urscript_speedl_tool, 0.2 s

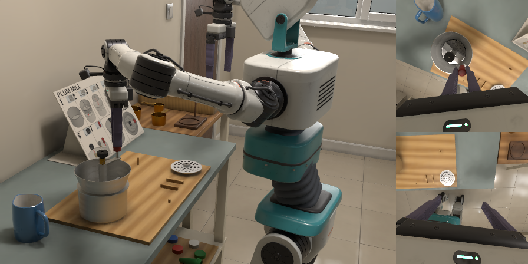R 90 383 1663, 0 100 0, 49 0 87, 128. L -209 516 1307, 0 100 0, -28 0 96, 24. Base. Camera 738, 2 34 94, 100 -5 0

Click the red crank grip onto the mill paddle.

speedl(in_tool([0.000, 0.000, 0.000, 0.00, 0.00, 0.00]), a=5) # right
rq_move(0) # right
speedl(in_tool([0.000, 0.010, 0.000, 0.00, 0.00, 0.00]), a=5) # left
rq_move(253) # left
set_base([0.000, 0.000, 0.00])
